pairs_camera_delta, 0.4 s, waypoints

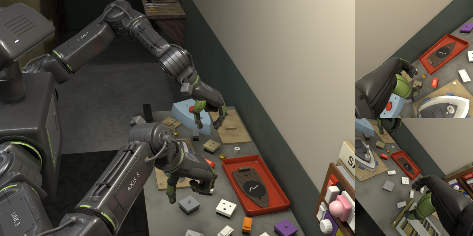R 26 172 886, -3 84 55, 87 -25 42, 68, tips 15 5 125, 24 88 126, 6 88 126, -10 40 66, -21 39 59. L 91 18 1129, -3 83 55, -99 5 -13, 31, tips 15 -24 124, 24 -70 126, 6 -70 125, -10 -40 66, -21 -39 59. Base. Camera 782, 3 -84 -55

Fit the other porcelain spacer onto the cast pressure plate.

R: position x=+0 y=+0 z=+0 grip=+1 thumb thumb_x=+0 thumb_y=+0 thumb_z=+0 index index_x=+0 index_y=+0 index_z=+0 middle middle_x=+0 middle_y=+1 middle_z=+0 ring ring_x=+0 ring_y=+0 ring_z=+0 little little_x=+0 little_y=+0 little_z=+0 | L: position x=+84 y=-12 z=+44 rotation rx=-0.2 ry=+1.8 rz=+0.6 thumb thumb_x=+0 thumb_y=+0 thumb_z=+0 index index_x=+0 index_y=+0 index_z=+0 middle middle_x=+0 middle_y=+0 middle_z=+0 ring ring_x=+0 ring_y=+0 ring_z=-1 little little_x=+0 little_y=+0 little_z=+0 | base forward=+0 left=+0 turn_left=+0.0
